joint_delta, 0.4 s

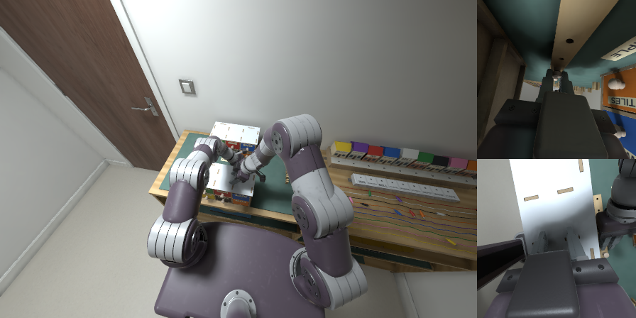R joints -30 46 4 109 -99 -27 44, 392 120 176, -1 51 -86, 100 0 -1, 40. L joints 4 73 28 45 -121 -55 -138, 541 62 42, 1 -71 -71, 100 1 0, 17. Torso joints 832. Base. Camera 12 16 869, 58 12 -81, 20 -98 0

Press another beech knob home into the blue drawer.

R496511507492516511482501 L509444507544500490553483 T499
